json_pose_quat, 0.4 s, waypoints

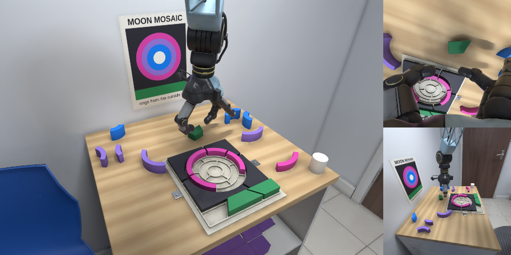R 741 5 73, 8 3 -100, 42 -91 0, 48, tips 0 -37 158, 30 125 157, 0 35 160, -30 125 157. Base. Camera 161 209 470, 80 -25 -55, -30 -95 -1
{"arm": {"position": [0.741, 0.005, 0.073], "rotation": [0.006, -0.976, -0.213, -0.040], "gripper": 0.048, "thumb": [0.000, -0.037, 0.158], "index": [0.030, 0.125, 0.157], "middle": [0.000, 0.035, 0.160], "ring": [-0.030, 0.125, 0.157]}, "base": [0.000, 0.000, 0.000]}

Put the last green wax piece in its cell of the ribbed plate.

{"arm": {"position": [0.763, 0.001, 0.073], "rotation": [0.031, -0.826, -0.561, -0.052], "thumb": [0.000, -0.037, 0.157]}}
